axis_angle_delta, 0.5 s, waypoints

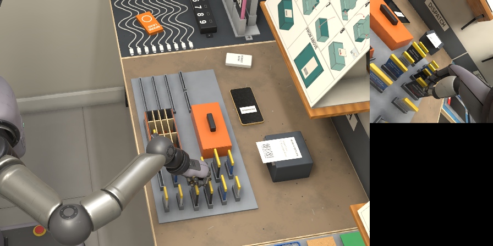R 560 -186 96, 0 0 -100, 100 0 0, 2, tips 12 33 105, 20 47 106, 5 47 105, -8 34 53. Base. Camera 309 -1100 1433, 15 64 -76, 98 -20 3

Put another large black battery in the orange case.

position: -1.0 3.1 8.1; rotation: -0.08 -1.00 0.00 0.6; gripper: 0.0; thumb: 0.1 0.9 -0.3; index: -0.1 -0.6 -0.2; middle: 0.0 -0.4 -0.2; ring: 0.0 0.0 -0.3
base: 0.0 0.0 0.0
